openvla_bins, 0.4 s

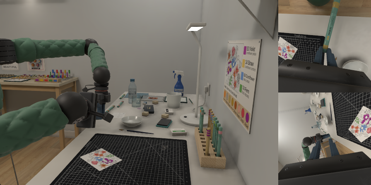R -150 69 789, 16 13 98, -6 99 -12, 28. L -194 122 1102, -3 99 10, 33 -8 94, 15. Base. Camera 457, 0 -97 -22

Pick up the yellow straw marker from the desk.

128 128 128 128 128 128 66 144 121 103 112 33 128 0 128 128 128
